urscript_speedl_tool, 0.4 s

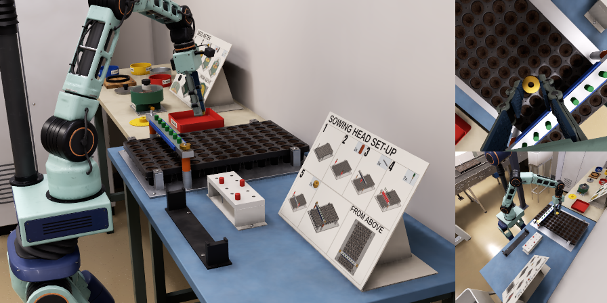R -110 588 2058, 17 98 -4, -20 0 -98, 31. Base. Camera 1656, -1 34 94, 100 4 0

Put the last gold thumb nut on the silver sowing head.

speedl(in_tool([-0.187, -0.119, -0.095, 0.02, 0.00, -0.05]), a=5)
rq_move(255)
set_base([0.000, 0.000, 0.000])
